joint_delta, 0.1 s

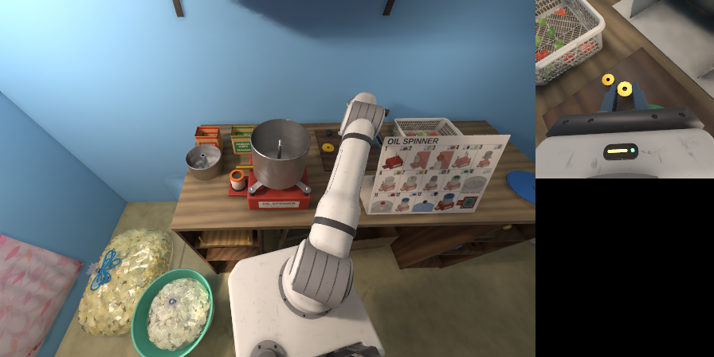R joints 36 67 52 -47 76 -62, 531 -544 55, -51 -51 -70, -70 72 -1, 25. Torso joints 505. Base. Camera -4 132 689, 59 -14 -80, -24 -97 0

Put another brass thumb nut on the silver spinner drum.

R487488499535574557495
